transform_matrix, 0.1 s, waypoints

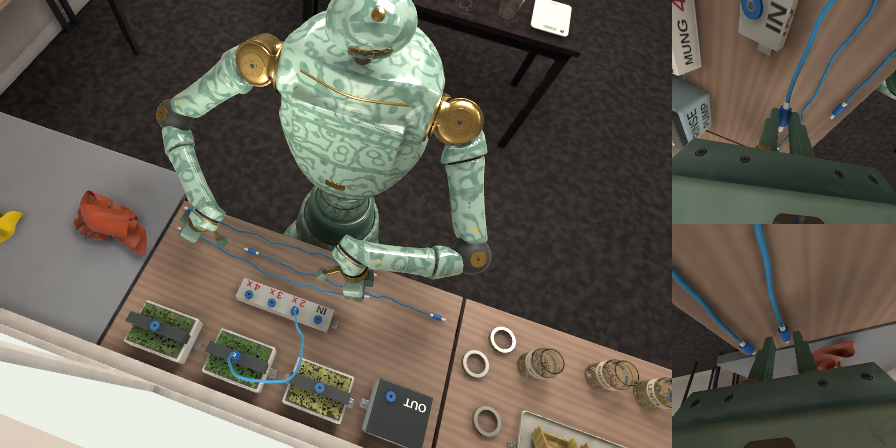R 367 -385 39, -1 -50 -87, 100 -4 1, 26. L 398 167 115, 11 26 -96, -98 -16 -15, 14. Base. Camera 747 139 1226, -43 -8 -90, -34 94 7
right matrix: 0.041 0.999 -0.014 0.367 0.865 -0.043 -0.499 -0.385 -0.500 0.009 -0.866 0.039; gripper: 0.026
left matrix: 0.192 -0.975 0.108 0.398 -0.954 -0.159 0.255 0.167 -0.232 -0.152 -0.961 0.115; gripper: 0.014
base: 0.000 0.000 0.000

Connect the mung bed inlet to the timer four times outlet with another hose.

right matrix: 0.041 0.999 -0.010 0.367 0.866 -0.041 -0.499 -0.397 -0.499 0.012 -0.867 0.017
left matrix: 0.186 -0.976 0.109 0.398 -0.951 -0.151 0.270 0.167 -0.247 -0.154 -0.957 0.115; gripper: 0.000
